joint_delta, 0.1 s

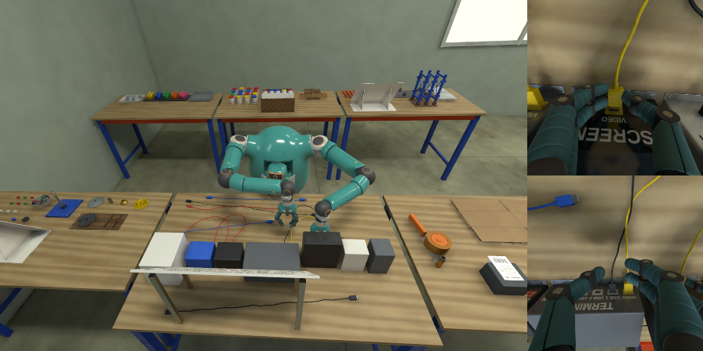R joints 100 27 -73 89 90 -91 -8, 437 48 974, 4 -1 -100, -2 100 -1, 27, tips 0 -23 145, 12 21 146, -12 22 146. L joints 83 60 -71 97 84 -81 -33, 511 204 910, 10 -1 -100, -2 100 -1, 17, tips 0 17 145, 12 -16 146, -12 -16 146. Torso joints 475. Base. Camera 1272 28 1966, -78 -8 -63, -7 100 -4

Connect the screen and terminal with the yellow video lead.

Rt500500500i500500500m500500500 L502497501493501499496485t500484494i500512495m500512495 B500500500
